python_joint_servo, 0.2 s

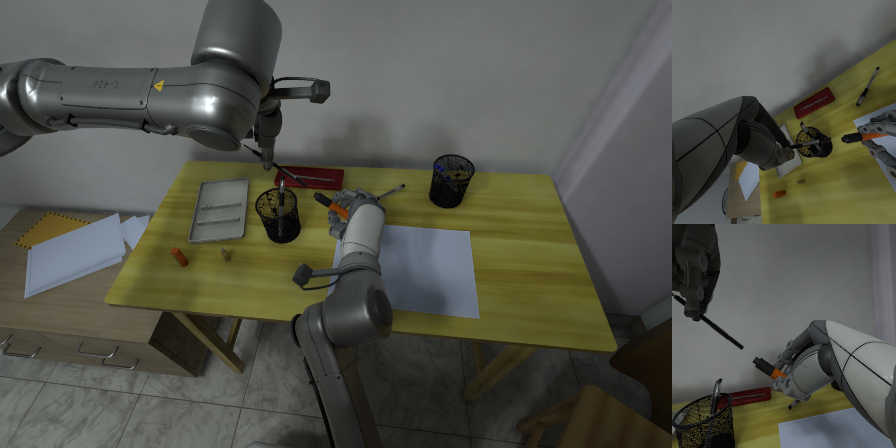R joints 1 6 -25 120 -29 -38 72, 608 -110 157, 71 50 -50, 71 -43 56, 9, tips 16 33 135, 25 59 135, 5 59 134, -12 69 132. L joints 86 31 -68 110 64 -112 102, 604 3 266, -16 14 -98, -96 -27 11, 0, tips 17 -43 134, 17 -60 135, 7 -49 68, -11 -46 60. Torso joints 652. Base. Camera 199 -199 627, 61 14 -78, 16 -99 -6
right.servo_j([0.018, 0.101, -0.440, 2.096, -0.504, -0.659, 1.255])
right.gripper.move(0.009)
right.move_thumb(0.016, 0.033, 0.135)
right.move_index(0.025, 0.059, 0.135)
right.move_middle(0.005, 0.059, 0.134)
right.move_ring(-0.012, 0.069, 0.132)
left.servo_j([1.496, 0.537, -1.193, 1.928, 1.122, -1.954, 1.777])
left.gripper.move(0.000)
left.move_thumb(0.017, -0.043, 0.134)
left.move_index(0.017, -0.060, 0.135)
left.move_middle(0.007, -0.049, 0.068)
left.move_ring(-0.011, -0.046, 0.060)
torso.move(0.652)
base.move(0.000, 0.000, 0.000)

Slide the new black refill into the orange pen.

right.servo_j([0.020, 0.103, -0.440, 2.098, -0.502, -0.663, 1.255])
right.gripper.move(0.000)
right.move_thumb(0.024, 0.074, 0.116)
right.move_index(0.020, 0.034, 0.122)
right.move_middle(0.006, 0.046, 0.127)
right.move_ring(-0.011, 0.069, 0.132)
left.servo_j([1.513, 0.542, -1.217, 1.927, 1.134, -1.927, 1.787])
left.move_thumb(0.016, -0.058, 0.129)
left.move_index(0.020, -0.046, 0.129)
left.move_middle(0.007, -0.048, 0.068)
torso.move(0.651)
